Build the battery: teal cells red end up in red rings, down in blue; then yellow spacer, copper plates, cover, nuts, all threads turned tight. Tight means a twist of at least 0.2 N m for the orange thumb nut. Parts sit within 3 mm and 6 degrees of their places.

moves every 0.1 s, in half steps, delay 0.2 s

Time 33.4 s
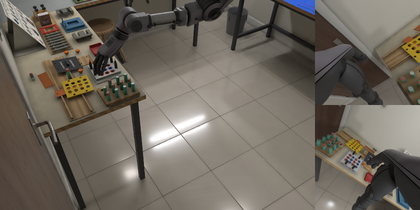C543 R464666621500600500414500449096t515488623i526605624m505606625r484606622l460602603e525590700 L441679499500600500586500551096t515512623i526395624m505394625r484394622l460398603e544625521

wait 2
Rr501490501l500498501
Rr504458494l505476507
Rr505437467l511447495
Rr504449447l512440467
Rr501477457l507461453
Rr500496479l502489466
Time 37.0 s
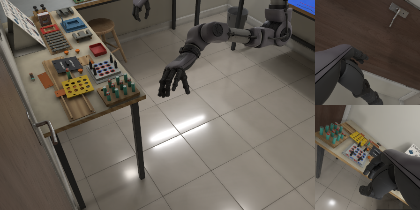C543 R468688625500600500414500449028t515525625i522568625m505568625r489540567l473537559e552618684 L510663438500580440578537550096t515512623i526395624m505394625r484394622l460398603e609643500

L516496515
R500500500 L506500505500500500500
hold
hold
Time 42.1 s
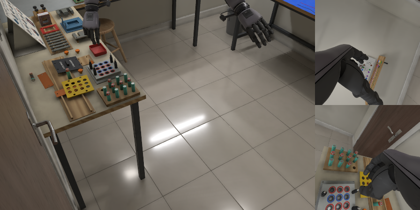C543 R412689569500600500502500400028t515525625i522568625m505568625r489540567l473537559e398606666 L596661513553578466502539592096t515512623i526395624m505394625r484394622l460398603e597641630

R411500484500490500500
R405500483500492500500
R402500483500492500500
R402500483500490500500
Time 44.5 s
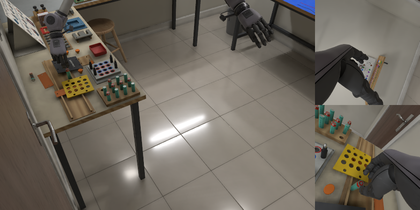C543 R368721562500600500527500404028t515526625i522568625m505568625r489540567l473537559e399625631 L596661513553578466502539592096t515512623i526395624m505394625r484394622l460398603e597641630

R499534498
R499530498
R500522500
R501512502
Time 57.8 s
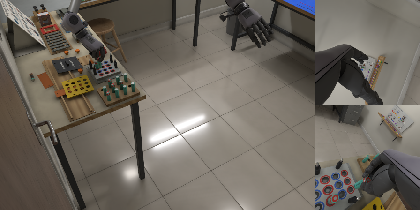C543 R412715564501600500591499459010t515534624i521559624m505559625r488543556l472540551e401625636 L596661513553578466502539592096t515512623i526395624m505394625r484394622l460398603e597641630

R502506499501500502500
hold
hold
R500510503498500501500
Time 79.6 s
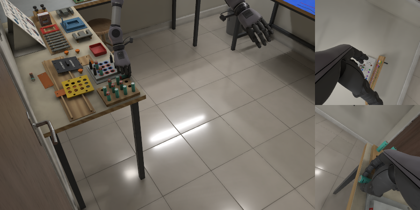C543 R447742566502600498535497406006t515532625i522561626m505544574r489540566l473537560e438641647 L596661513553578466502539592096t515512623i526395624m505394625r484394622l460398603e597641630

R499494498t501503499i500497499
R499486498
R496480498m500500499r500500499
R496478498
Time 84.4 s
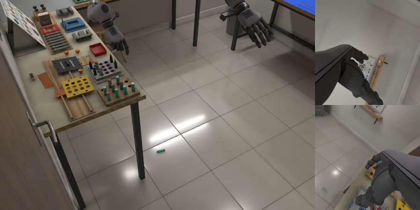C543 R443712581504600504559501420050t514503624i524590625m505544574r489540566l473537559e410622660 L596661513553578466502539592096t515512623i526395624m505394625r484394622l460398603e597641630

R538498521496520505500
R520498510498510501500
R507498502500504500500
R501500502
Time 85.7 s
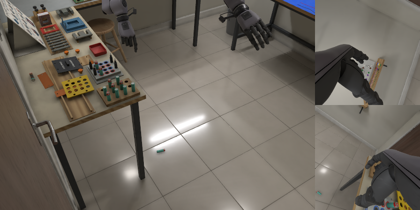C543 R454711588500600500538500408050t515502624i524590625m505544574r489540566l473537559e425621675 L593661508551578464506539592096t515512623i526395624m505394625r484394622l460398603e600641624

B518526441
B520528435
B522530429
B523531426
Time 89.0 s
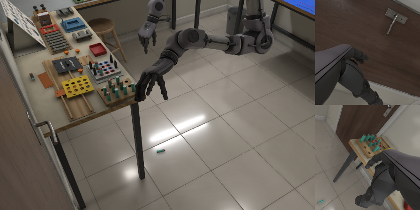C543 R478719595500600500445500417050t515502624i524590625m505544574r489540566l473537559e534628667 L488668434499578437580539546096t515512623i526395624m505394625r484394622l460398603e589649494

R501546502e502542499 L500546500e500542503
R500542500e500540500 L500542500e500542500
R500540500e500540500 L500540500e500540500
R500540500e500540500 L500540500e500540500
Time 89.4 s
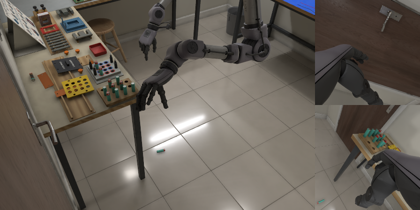C543 R478730595500600500445500417050t515502624i524590625m505544574r489540566l473537559e534638666 L488679434499578437580539546096t515512623i526395624m505394625r484394622l460398603e589658494

R500538500e500540503 L500538500e502540499
R500540500e500540500 L500538500e502540499
R500540500e500538500 L500538500e500540500
R500540500e500540500 L500542500e500540500
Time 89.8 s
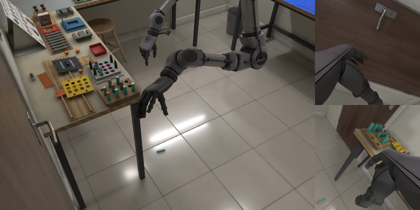C543 R478738595500600500445500417050t515502624i524590625m505544574r489540566l473537559e534647666 L488688434498578437580539546096t515512623i526395624m505394625r484394622l460398603e589667494

R500538500e498540501 L500540500e500540500
R500538500e500538503 L500538500e502540499
R500542500e500542500 L500542500e500542500
R500542500e500542500 L500542500e500542500
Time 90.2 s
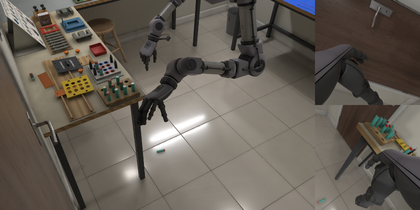C543 R478747595500600500445500417050t515502624i524590625m505544574r489540566l473537559e534656666 L488697434498578437580539546096t515512623i526395624m505394625r484394622l460398603e589676495

R500542500e502542499 L500542500e500542500
R500540500e500540500 L500540500e500540500
R500540500e500540500 L500540500e500540500
R500538500e498540501 L500538500e502540499
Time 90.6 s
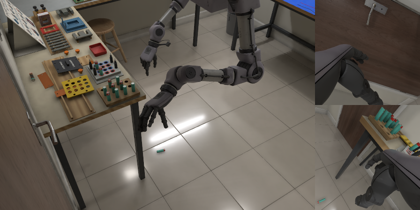C543 R478757595500600500445500417050t515502624i524590625m505544574r489540566l473537559e534665666 L488706434498578437580539546096t515512623i526395624m505394625r484394622l460398603e589685495

R500540500e500540500 L500538500e500540500
R500540500e500540500 L500540500e500540500
R500542500e500540500 L500542500e500540500
R500538500e500540503 L500540500e502540499
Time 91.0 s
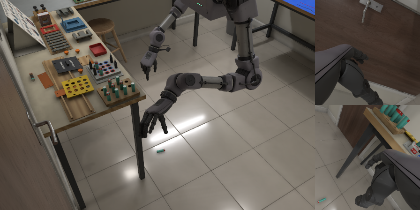C543 R478767595500600500445500417050t515502624i524590625m505544574r489540566l473537559e534676666 L488716434498578437580539546096t515512623i526395624m505394625r484394622l460398603e589696494

R500540500e500540503 L500540500e502542499
R500542500e500542500 L500542500e500542500
R500542500e500542500 L500542500e500542500
R500542500e500542500 L500542500e500542500
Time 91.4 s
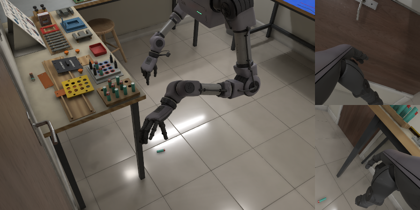C543 R478775595500600500445500417050t515502624i524590625m505544574r489540566l473537559e534685666 L488725434498578437580539546096t515512623i526395624m505394625r484394622l460398603e589705494

R500540500e500540500 L500540500e500540500
R500540500e500540500 L500538500e500540500
R500540500e500540500 L500540500e500540500
R500540500e500540500 L500540500e500540500
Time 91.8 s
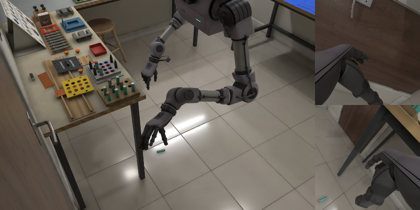C543 R478785595500600500445500417050t515502624i524590625m505544574r489540566l473537559e534695666 L488734434498578437580539546096t515512623i526395624m505394625r484394622l460398603e589715494

R500540500e500540500 L500540500e500542500
R500536500e498538504 L500536500e500540497
R500530500e496534508 L500530500e501540494
R500524500e496526508 L500524500e501532494
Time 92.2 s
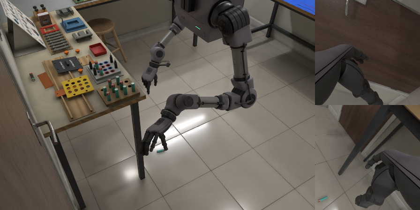C543 R478793595500600500444500417050t515502624i524590625m505544574r489540566l473537559e534703666 L488743434499578437580539546096t515512623i526395624m505394625r484394622l460398603e589723494

R500516500e498516504 L500516500e500518497
R500508500
hold
hold
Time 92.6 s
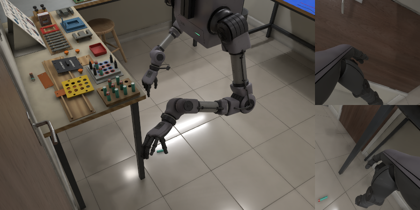C543 R478798595500600500445500417050t515502624i524590625m505544574r489540566l473537559e534707667 L488747434499578437580539546096t515512623i526395624m505394625r484394622l460398603e589728493

hold
R500502500
R500506500 L500506500
R500512500e500512500 L500512500e500512500
R500518500e500520503 L500520500e500522500
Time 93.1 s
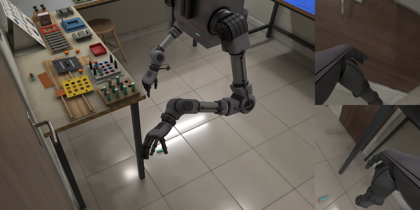C543 R478798595500600500445500417050t515502624i524590625m505544574r489540566l473537559e534707667 L488748434498578437580539546096t515512623i526395624m505394625r484394622l460398603e589728494

R500526500e498526504 L500526500e499530498
R500532500e498532501 L500532500e500534500
R500540500e500540500 L500540500e500540500
R500544500e500544497 L500546500e501542502
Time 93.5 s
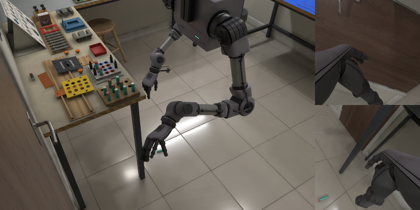C543 R478804595500600500445500417050t515502624i524590625m505544574r489540566l473537559e534713667 L488753434499578437580539546096t515512623i526395624m505394625r484394622l460398603e589734494

R500552500e504548492 L500552500e501544504
R500552500e504548492 L500552500e501544504
R500546500e502544496 L500546500e500542503
R500542500e502542499 L500542500e500542500
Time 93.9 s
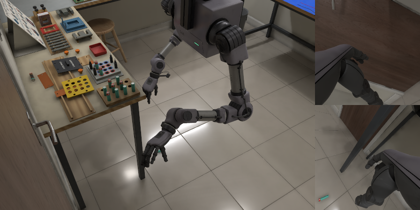C543 R478814595500600500445500417050t515502624i524590625m505544574r489540566l473537559e534723666 L488764434498578437580539546096t515512623i526395624m505394625r484394622l460398603e589743494

R500542500e500542500 L500540500e500540500
R500542500e500542500 L500540500e500540500
R500538500e500538503 L500538500e502540499
R500540500e500540500 L500540500e500540500
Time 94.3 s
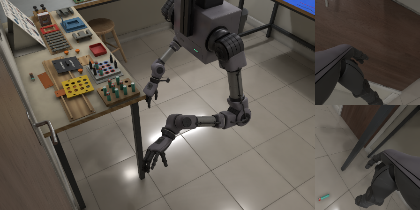C543 R478824595500600500445500417050t515502624i524590625m505544574r489540566l473537559e534733666 L488773434498578437580539546096t515512623i526395624m505394625r484394622l460398603e589752495

R500540500e500540500 L500540500e500540500
R500538500e500538503 L500538500e500540500
R500540500e500540500 L500542500e500540500
R500540500e500540500 L500540500e500540500
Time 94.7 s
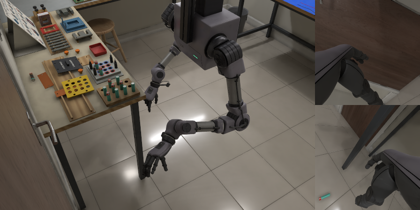C543 R478832595500600500445500417050t515502624i524590625m505544574r489540566l473537559e534741666 L488782434499578437580539546096t515512623i526395624m505394625r484394622l460398603e589761494

R500540500e500540500 L500538500e502540499
R500540500e500540503 L500540500e500542497
R500542500e500542500 L500542500e500542500
R500542500e500540500 L500542500e500542500
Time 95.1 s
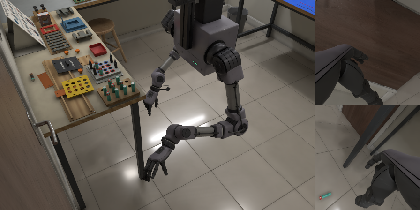C543 R478841595500600500445500417050t515502624i524590625m505544574r489540566l473537559e534750666 L488791434498578437580539546096t515512623i526395624m505394625r484394622l460398603e589770494

R500542500e502542499 L500544500e500542500
R500542500e500542500 L500542500e500542500
R500542500e500542500 L500542500e500542500
R500540500e498540501 L500538500e502540499
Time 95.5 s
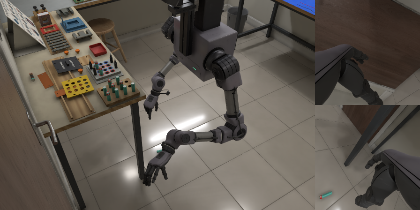C543 R478849595500600500445500417050t515502624i524590625m505544574r489540566l473537559e534757666 L488799434498578437580539546096t515512623i526395624m505394625r484394622l460398603e589777494

R500542500e500542500 L500542500e500542500
R500540500e500540500 L500540500e500540500
R500542500e500540500 L500542500e500540500
R500540500e500540500 L500540500e500540500
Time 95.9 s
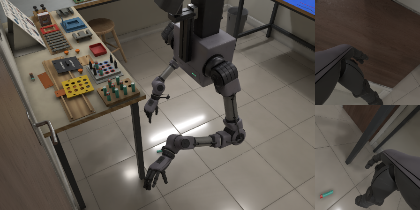C543 R478860595500600500445500417050t515502624i524590625m505544574r489540566l473537559e534768666 L488809434498578437580539546096t515512623i526395624m505394625r484394622l460398603e589788494

R500538500e501540502 L500540500e500540500
R500538500e500538500 L500540500e500540500
R500540500e500540500 L500540500e500540500
R500540500e500540500 L500538500e502540499
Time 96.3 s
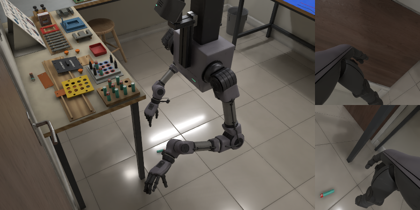C543 R478868595500600500445500417050t515502624i524590625m505544574r489540566l473537559e534777666 L488818434498578437580539546096t515512623i526395624m505394625r484394622l460398603e589797495

R500540500e500540500 L500538500e502540499
R500538500e500538500 L500538500e500540500
R500540500e500540500 L500540500e500540500
R500536500e498538504 L500536500e500540497
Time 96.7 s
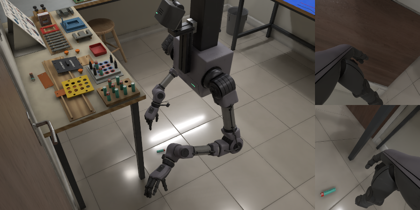C543 R478876595500600500445500417050t515502624i524590625m505544574r489540566l473537559e534784666 L488826434498578437580539546096t515512623i526395624m505394625r484394622l460398603e589804494

R500528500e496534511 L500528500e500538493
R501522502e496526508 L500522500e501530494
R500512500e500514503 L500512500e499516498
R500506500 L500508500
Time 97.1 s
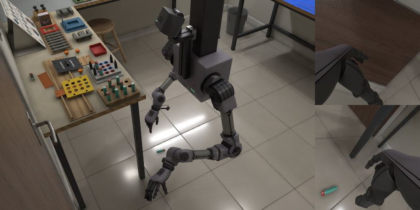C543 R478883595500600500445500417050t515502624i524590625m505544574r489540566l473537559e534792667 L488833434499578437580539546096t515512623i526395624m505394625r484394622l460398603e589813494

hold
R500502500 L500502500
hold
hold
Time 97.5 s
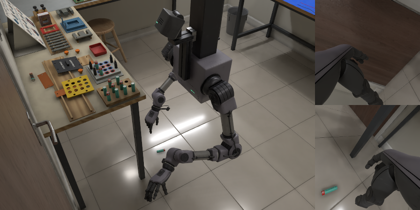C543 R478884595500600500445500417050t515502624i524590625m505544574r489540566l473537559e534794667 L488834434498578437580539546096t515512623i526395624m505394625r484394622l460398603e589815493

R500512497500494500500t501503500i500498500
R504524495500488500500t500506500i499494500
R508544491498480501500t500509500i499491500
R510562487498470501500t500511500i499490500
R514574485500464500500t500511500i499489500
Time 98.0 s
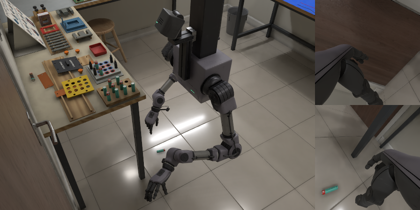C543 R479888594500600500450500413044t515506624i524587625m505544574r489540566l473537559e536798662 L488834434498578437580539546096t515512623i526395624m505394625r484394622l460398603e589815494

R512580483498460501500t500510500i499489500
R512580483498458501500t500508500i499489500
R514582485498456501500t500507500i499496500
R512580486498458501500t500506500i499496500
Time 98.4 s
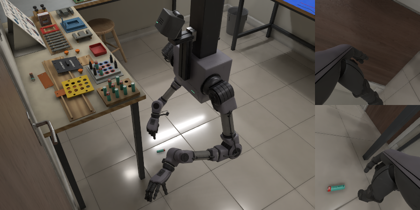C543 R481902591500600499471499404027t515518624i523575625m505544574r489540566l473537559e535805652 L488834434499578437580539546096t515512623i526395624m505394625r484394622l460398603e589815494

R512578486498462501500t501500500i500497500r500500499
R509576488500470500500t501500500i499495499m500500498r500500498l500501498
R507568492500482500500t500501500i500499500m500500501r500501500l500501500
R503552498500490500500t500501500i500499500m500500501r500500501
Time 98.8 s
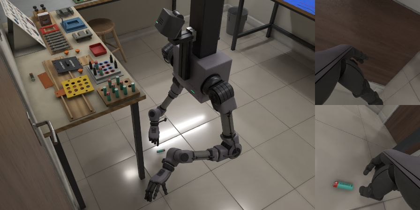C543 R484920588500600497502497400017t515524624i522568625m505544574r489540566l473537559e525814639 L488834434499578437580539546096t515512623i526395624m505394625r484394622l460398603e589815494

R501534502t500503500i500498500m500500499r500500499l500500499
R502516503t500502500i500501500m500501500r500500501l500499501
Rt500503500i500498500m500500499r500500499l500499500
Rt499500500i500502500m500500501r500500501l500500501
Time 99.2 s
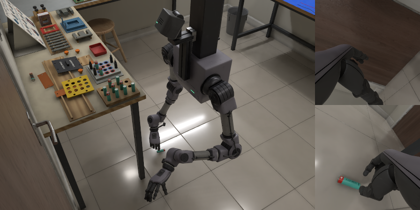C543 R485931586501600496511496401015t515525624i522565625m505544574r489540566l473538559e516818629 L488834434498578437580539546096t515512623i526395624m505394625r484394622l460398603e589815494

hold
R499502498
R499512498
R502520499
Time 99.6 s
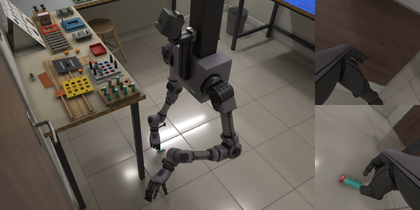C543 R485932587501600497511497401014t515526624i522566625m505544574r489540566l473538559e516818629 L488834434499578437580539546096t515512623i526395624m505394625r484394622l460398603e589815494

R503526500502502499500
R503528500
R502526499
R502522499
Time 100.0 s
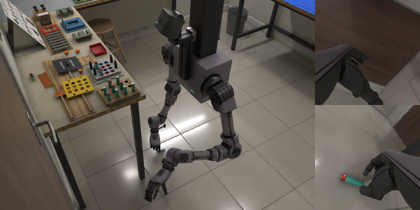C543 R485936587501600497510497401015t515526624i522567625m505544574r489540566l473538559e512819625 L488834434499578437580539546096t515512623i526395624m505394625r484394622l460398603e589815494

R500520500500500500500
R498516501
hold
R500502500
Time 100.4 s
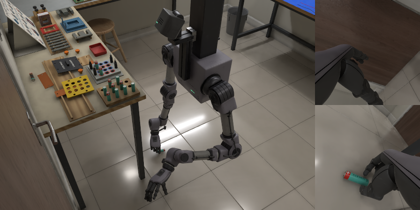C543 R485941587501600497510497401015t515526624i522567625m505544574r489540566l473538559e501819615 L488834434499578437580539546096t515512623i526395624m505394625r484394622l460398603e589815494

hold
hold
hold
hold
